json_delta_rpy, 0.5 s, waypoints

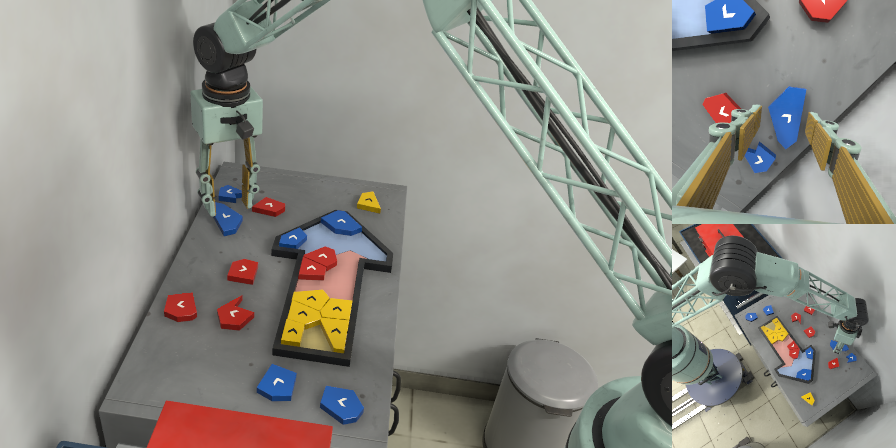R 788 -501 60, 0 0 -100, 82 57 0, 67. Base. Camera 469 628 886, 6 -80 -60, -99 -14 8

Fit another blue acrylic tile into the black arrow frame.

{"arm": {"position": {"x": 0.8, "y": -0.1, "z": -27.3}, "rotation": {"roll": 0.0, "pitch": 0.0, "yaw": -0.5}}, "base": {"forward": 0.1, "left": 0.0, "turn_left": 0.0}}
